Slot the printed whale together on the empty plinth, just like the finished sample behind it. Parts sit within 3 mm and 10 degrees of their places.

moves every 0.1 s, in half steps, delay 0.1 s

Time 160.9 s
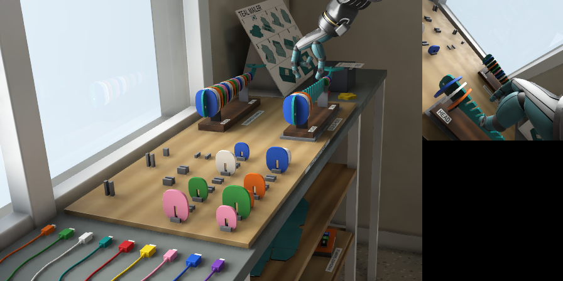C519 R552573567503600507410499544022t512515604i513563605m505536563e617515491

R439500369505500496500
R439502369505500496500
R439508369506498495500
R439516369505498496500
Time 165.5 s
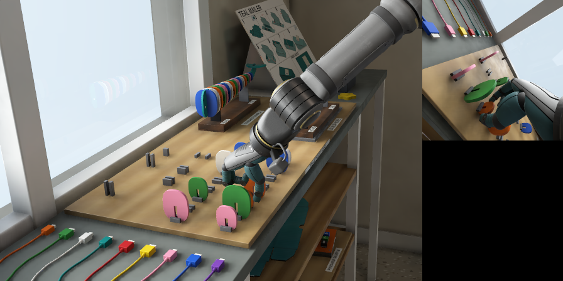C519 R509602470512597523411500545015t513520604i513559605m505536563e595516461

Rt501514496i502486496
Rm500500497
Rt501515496i502486496m500500497
hold
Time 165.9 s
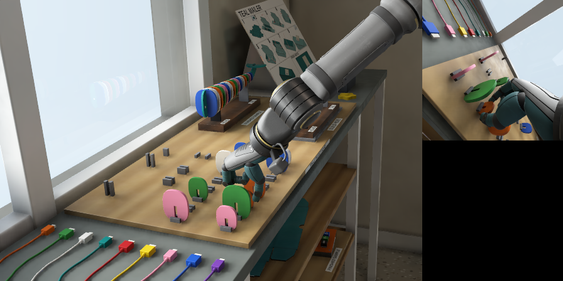C519 R509602470512597523411500545013t513522604i513557605m505536559e595516461

Rm500500497
hold
hold
R500478503m500500498
R501454506
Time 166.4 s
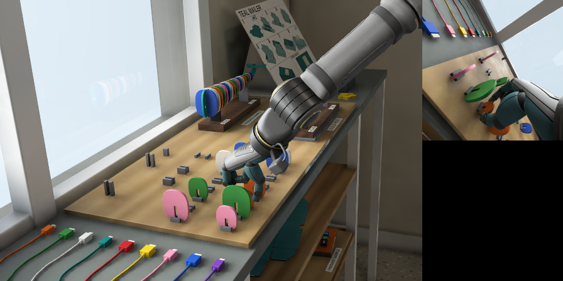C519 R509602470512597523411500545013t513522604i513557605m505536556e595516461

R509424522
R519410544m500501498
R535416577
R548432602
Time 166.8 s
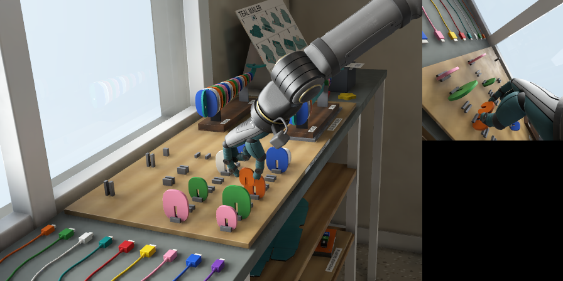C519 R510591474512597523411500545013t513522604i513557605m505537553e600513462

R555448619
R559460627
R561464629
R559466630
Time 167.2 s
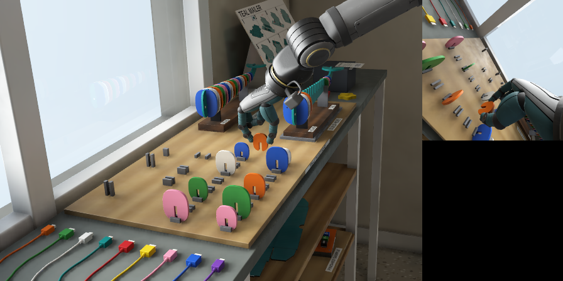C519 R519582493512597523410500544013t513522604i513557605m505537553e610509465

R561468631
R559468630
R562468630
R561468629
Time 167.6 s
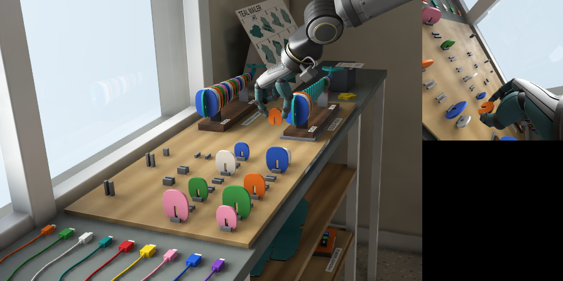C519 R528577514512597523411500545013t513522604i513557605m505537553e617507467

R561468631
R559468630
R561474631
R561482631
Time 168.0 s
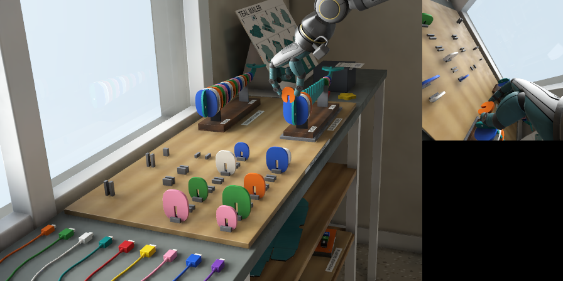C519 R538572535512597523411500545013t513522604i513557605m505537553e619507470

R563490633503500500500
R563496633
R563498633
R563498633t502514496e498528576
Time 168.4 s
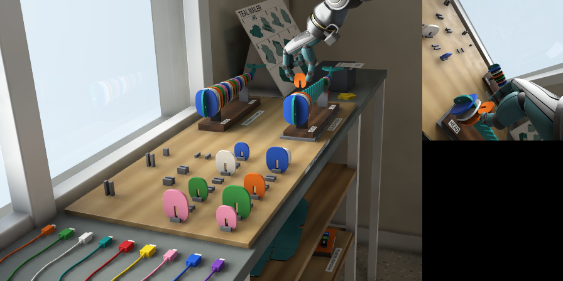C519 R548570556512597523411500545013t513522604i513557605m505537553e617509477

R563500633e500534583
R563500633
R563500633
R561502631
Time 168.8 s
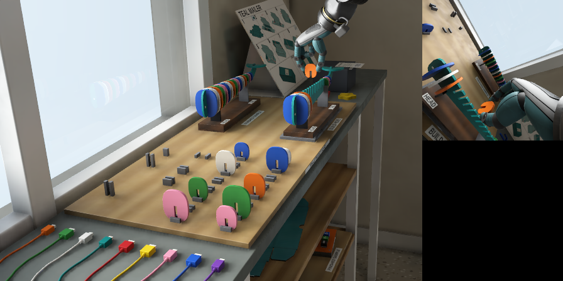C519 R558570578512597523411500545013t513522604i513557605m505537553e616514489

R559508627
R555518617
R539530585
R524538551
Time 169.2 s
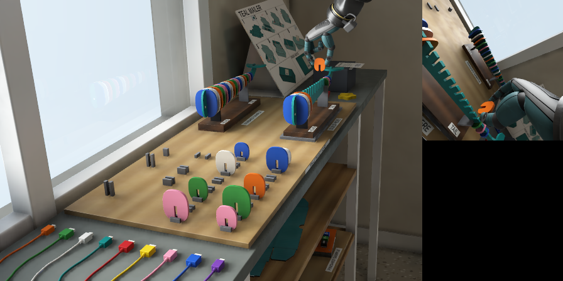C519 R567572598512597523411500545013t513522604i513557605m505537553e616525504

R510532523
hold
hold
hold
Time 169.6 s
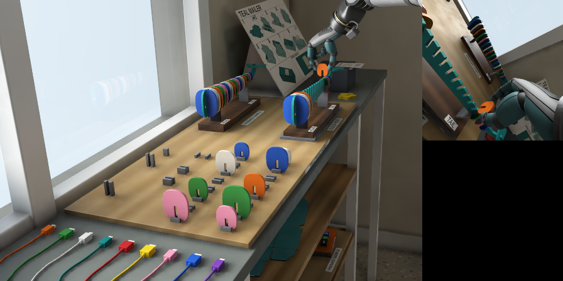C519 R569576603512596524411500545013t513522604i513557605m505537553e616530509

hold
R500500500
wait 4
R498500499
hold
hold
R498498499
hold
hold
hold
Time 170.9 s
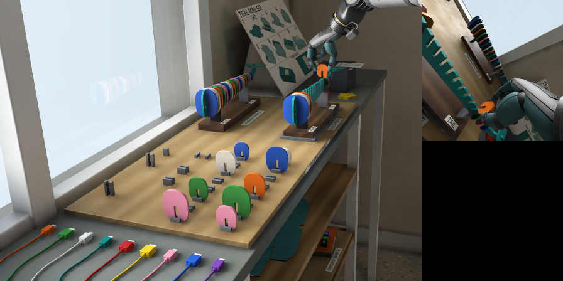C519 R569577602512596524411500545013t513522604i513557605m505537553e616530509

R498508499
R497516498500500497500
R497520498
R497522498
R498516499
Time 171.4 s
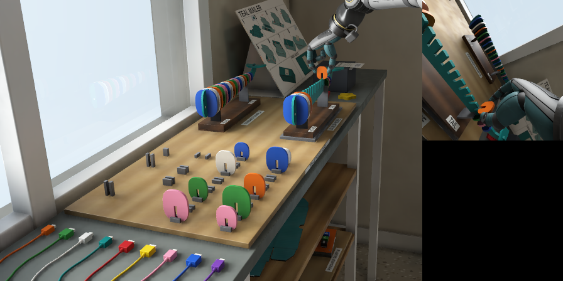C519 R569579602513596524411501545013t513522604i513557605m505537553e616530509

hold
hold
hold
hold
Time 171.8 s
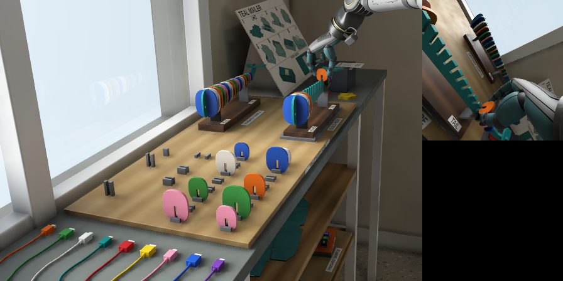C519 R568580602513596524411501545013t513522604i513557605m505537553e616530509

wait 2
R500504500
R500500500t502511498i501490498
Rt500504499i500496499
Rt500499500i500501500
Rt500499500
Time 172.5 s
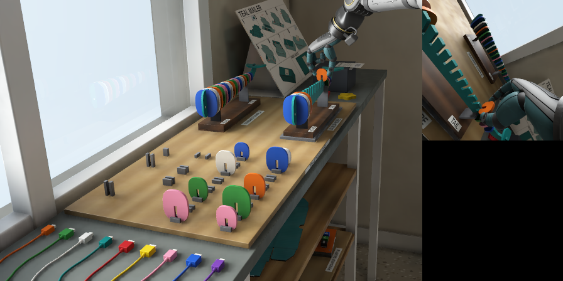C519 R568580602513596524411501545014t513521604i513558605m505537553e616530509

Rt500498500i500501500
Rt500498500i500502500
Rt500498500
hold
Rt500498500i500501500m500499504
R498506499i500501500m500499506
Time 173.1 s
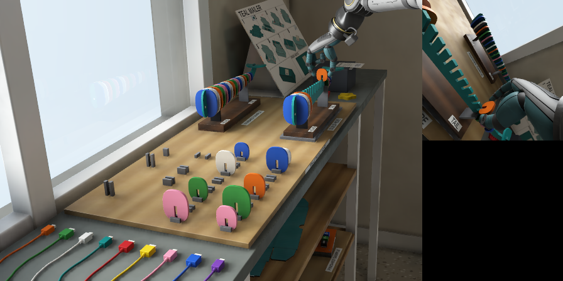C519 R568580602513596524411501545019t513518604i513561605m505537553e616530509

R498514496m500499506
Rm500500505
R498510496m500500504
R498508499
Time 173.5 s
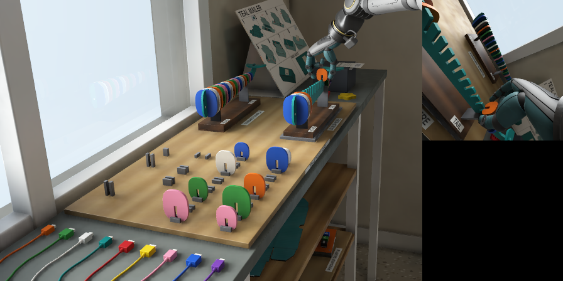C519 R568582601513596524411501545020t513517604i513562605m505536560e616530509

R500512500
R502518501
R504526505m500501501
R504530505m500501502
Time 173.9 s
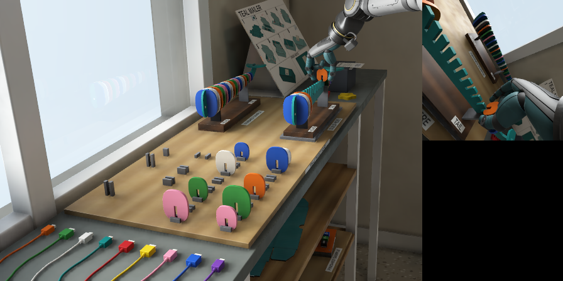C519 R568583601513596524411501545020t513517604i513562605m505536560e616529509

R502532504
R502536501
R500540500
hold
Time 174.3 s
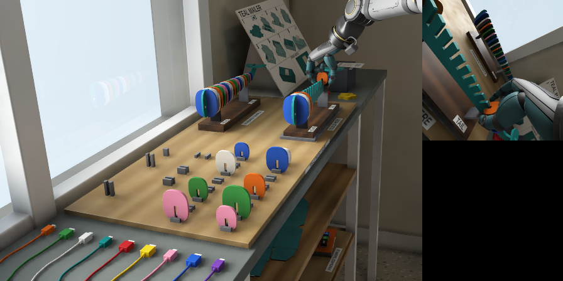C519 R569586602513596525411500545020t513517604i513562605m505537558e616530510

R500528500m500501505
Rm500501506
R502518501
Rm500501507
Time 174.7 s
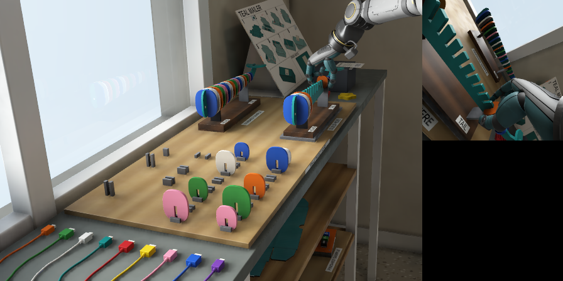C519 R568588602513596525411500545020t513517604i513562605m505537559e616530510

hold
Rm500500507
Rm500500507
Rm499500507
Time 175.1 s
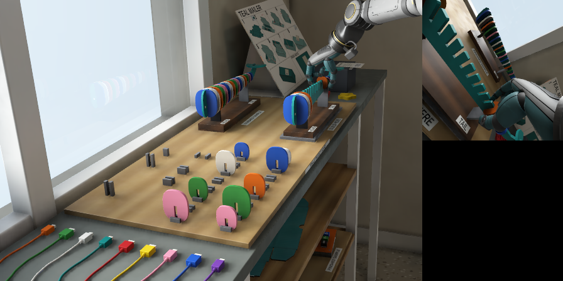C519 R568588602513596524411500545020t513517604i513562605m506537561e616531510

Rm499500507
R502520501
R502528501
R502534501
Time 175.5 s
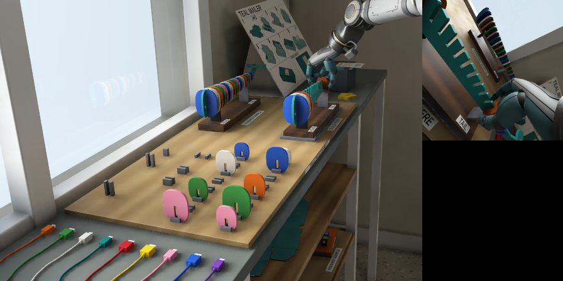C519 R568588602513596525411500545019t513517604i513562605m505536563e616531510

R502536501m500501505
R502532501
R502528501m500501505
hold
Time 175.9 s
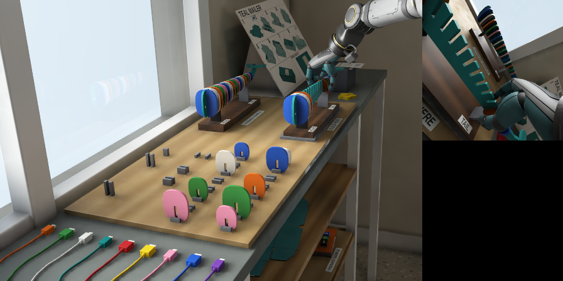C519 R568590602512596525411500545019t513517604i513562605m505536562e617531510

Rm500501506
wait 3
R502506501
R502482501
R500444500m500501507
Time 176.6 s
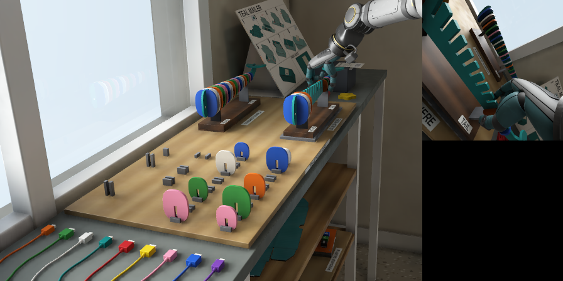C519 R568590602513596524411501545020t513517604i513562605m505536562e616531510

R498412496t500497500i500503500
R486402469m500501499
R473418437m500500496
R458448406m500500495
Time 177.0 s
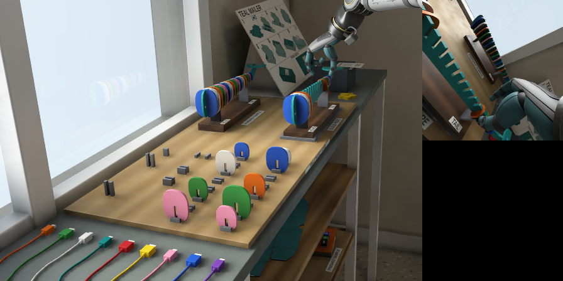C519 R568578600513596524411501545024t513515604i513564605m505537567e616529508

R450474387
R444492378
R444498375499498502500
R444500375
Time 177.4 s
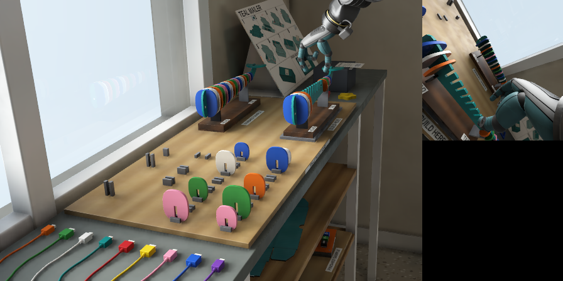C519 R560573582513596524411501545024t513514604i513565605m505537562e616518496

R444500375
R444500375
R443500377
R443500377
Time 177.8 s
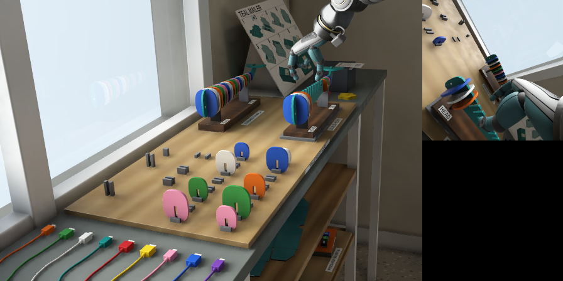C519 R551573562512596524410500544024t513514604i513565605m505537562e617511483

R443504377
R446518379
R448536386
R452556394
